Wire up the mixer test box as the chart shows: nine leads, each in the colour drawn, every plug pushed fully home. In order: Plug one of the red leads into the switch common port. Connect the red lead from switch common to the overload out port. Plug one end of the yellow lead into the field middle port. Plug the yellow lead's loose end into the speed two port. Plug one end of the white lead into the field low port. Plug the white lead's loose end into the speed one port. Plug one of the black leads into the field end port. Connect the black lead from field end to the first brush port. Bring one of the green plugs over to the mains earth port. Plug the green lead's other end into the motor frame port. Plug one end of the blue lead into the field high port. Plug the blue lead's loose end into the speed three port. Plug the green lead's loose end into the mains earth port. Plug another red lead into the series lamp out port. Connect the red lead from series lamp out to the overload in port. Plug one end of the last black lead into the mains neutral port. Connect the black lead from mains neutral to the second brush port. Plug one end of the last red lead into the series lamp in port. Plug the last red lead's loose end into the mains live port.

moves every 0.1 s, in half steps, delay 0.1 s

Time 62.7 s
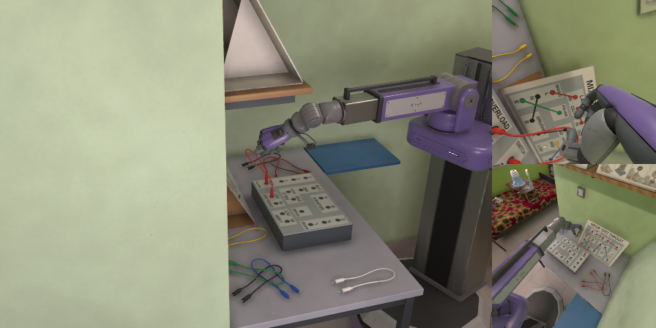C528 R510718680484583554404501471005t518531604i518565605m506536586r492531578l482533570e564674674

R430474531476544498500
R451490523480534500500
R466498515486526501500
R485500509492514499500
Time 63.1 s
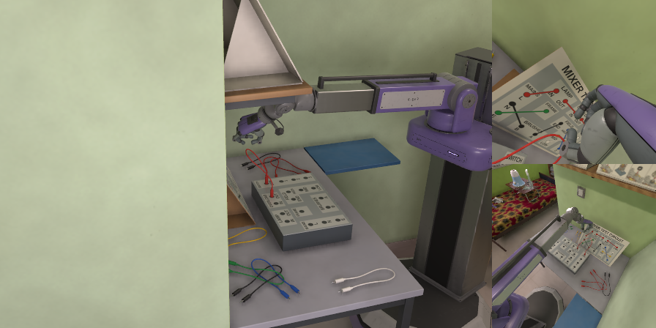C528 R498714685501591542400502499005t518531604i518565605m506537587r492531578l482532570e548669676

R496500504
hold
hold
hold
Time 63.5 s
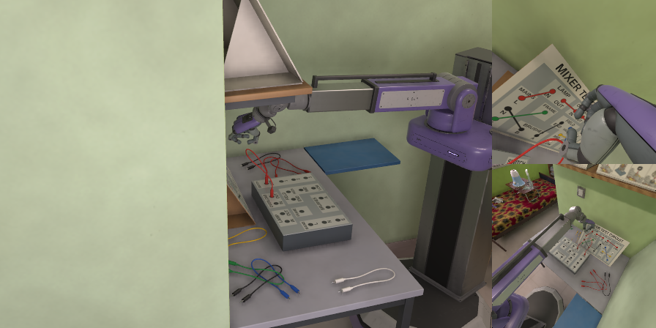C528 R496715685503592540400502503005t518531604i518565605m506537587r492531578l482532570e546669677

hold
hold
R504498500
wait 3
B502503500
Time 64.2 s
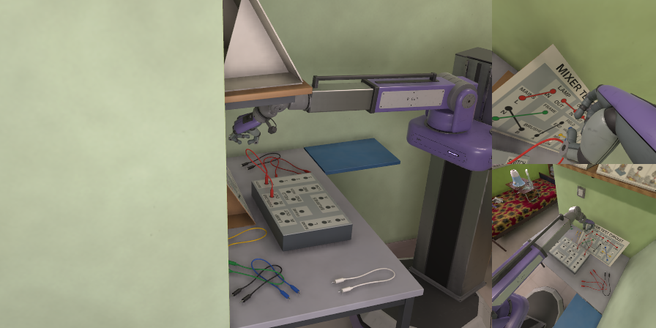C528 R497715685503592540400502503005t518531604i518565605m506537587r492531578l482532570e547669676

B508510500
B516520500
B523530500
B529538500
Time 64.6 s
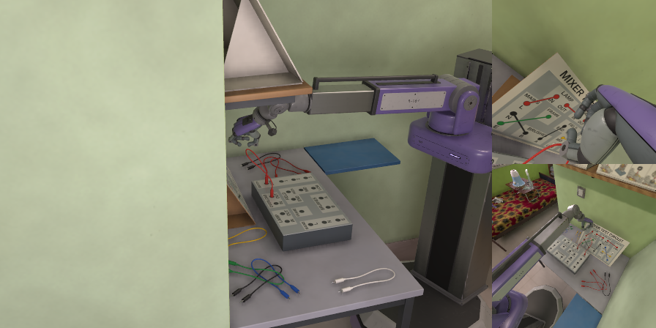C528 R496715673503592539400502503005t518531604i518565605m506537587r492531578l482532570e547669666

B534545500
B537549501
B538550501
B537548500
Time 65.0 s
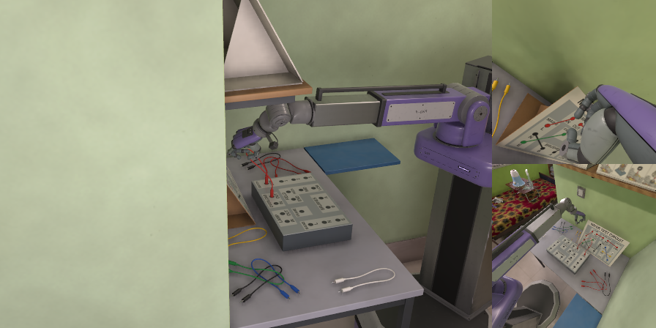C528 R496715649503592540400502503005t518531604i518565605m506537587r492531578l482532570e546669641

B533543500
B528537500
B522529500
B515519500
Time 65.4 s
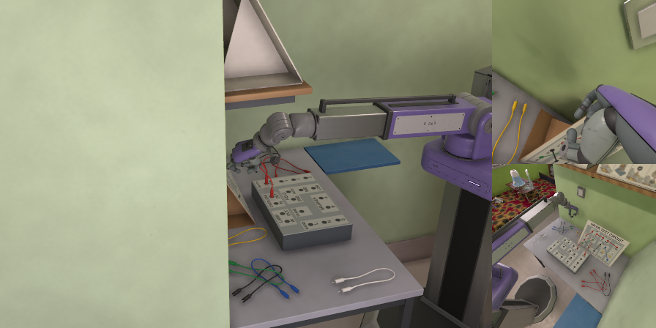C528 R496715628503592540400502503005t518531604i518565605m506537587r492531578l482532570e546669620

hold
R499498506
hold
hold
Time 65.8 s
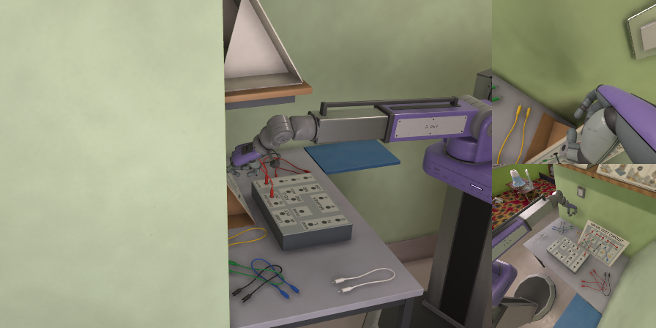C528 R496714627503592540400502503005t518531604i518565605m506537587r492531578l482532570e546669618

hold
hold
hold
R500496504496508500500
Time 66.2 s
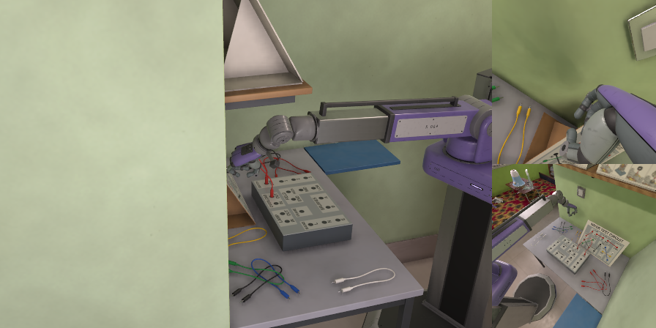C528 R496715626503592540400502503005t518531604i518565605m506537587r492531578l482532570e546669618

R496498504490518501500
R487524507482528502500
R483556508477538504500
R477588512475542505500
